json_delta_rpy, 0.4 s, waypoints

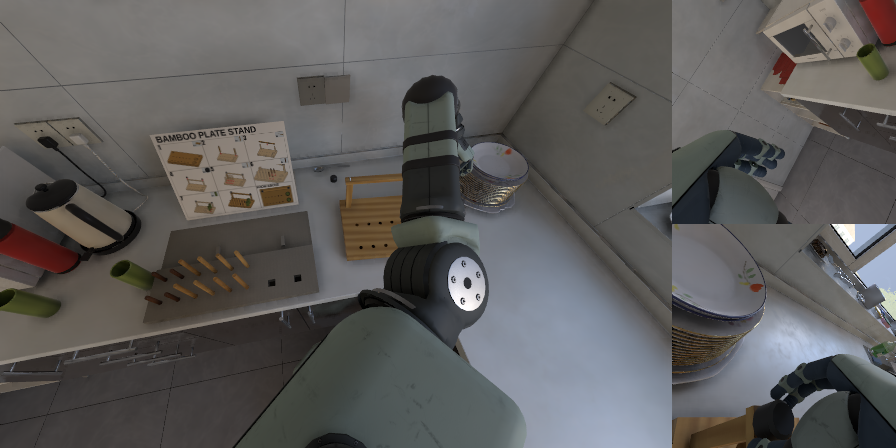R 187 -727 986, 0 1 -100, -99 -12 0, 35, tips 12 15 104, 20 63 106, 5 62 105, -9 35 48. L 411 454 1155, 0 0 -100, -82 -58 -1, 81, tips 13 10 103, 18 -89 104, 3 -89 105, -11 -90 102. Base. Head -48 56. Camera 101 -55 1501, 37 -41 -84, -74 -67 0

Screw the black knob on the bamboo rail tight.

{"right": {"position": {"x": 0.5, "y": 0.7, "z": 0.2}, "rotation": {"roll": -0.2, "pitch": 0.1, "yaw": 42.6}, "grip": 0.51, "thumb": {"thumb_x": 0.1, "thumb_y": -3.3, "thumb_z": 0.0}, "index": {"index_x": 0.0, "index_y": 3.1, "index_z": -0.1}, "middle": {"middle_x": 0.0, "middle_y": 3.5, "middle_z": -0.1}, "ring": {"ring_x": 0.6, "ring_y": -1.4, "ring_z": 6.5}}, "left": {"position": {"x": -0.1, "y": 0.5, "z": -0.2}}, "head": {"pan": 0.1, "tilt": 0.0}}
